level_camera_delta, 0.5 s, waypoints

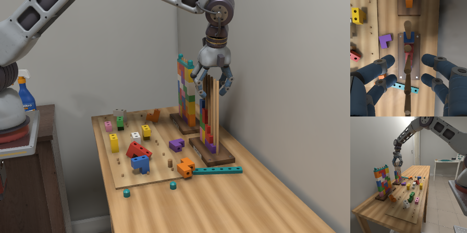R 97 333 1122, -8 96 25, 96 0 29, 42, tips 18 -29 147, 18 29 146, -18 29 146, -18 -28 146. Camera 1386, -1 35 94, 100 4 0

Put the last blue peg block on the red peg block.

R476392485500490498501t500500500i500500500m500500500r500499500
